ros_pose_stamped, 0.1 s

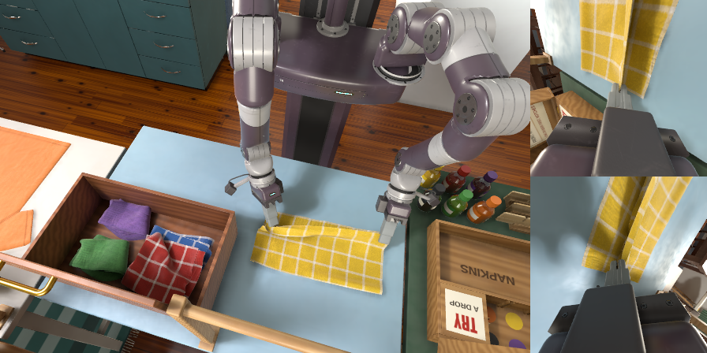R 430 -36 842, 42 33 -85, 61 59 53, 2. L 396 270 840, 56 1 -83, -83 0 -56, 2. Base. Camera 810 39 1657, -53 -14 -84, -27 96 1
right_pose: {position: {x: 0.4304, y: -0.0360, z: 0.8418}, orientation: {x: 0.384, y: 0.881, z: 0.244, w: 0.131}}
right_gripper: {position: 0.0021}
left_pose: {position: {x: 0.3964, y: 0.2699, z: 0.8403}, orientation: {x: -0.678, y: 0.673, z: -0.205, w: 0.212}}
left_gripper: {position: 0.0018}
base: {forward: 0.0000, left: 0.0000, turn_left: 0.000}

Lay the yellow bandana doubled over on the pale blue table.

right_pose: {position: {x: 0.4293, y: -0.0361, z: 0.8415}, orientation: {x: 0.382, y: 0.881, z: 0.246, w: 0.131}}
right_gripper: {position: 0.0015}
left_pose: {position: {x: 0.3959, y: 0.2696, z: 0.8398}, orientation: {x: -0.678, y: 0.673, z: -0.205, w: 0.212}}
left_gripper: {position: 0.0000}
base: {forward: 0.0000, left: 0.0001, turn_left: 0.000}
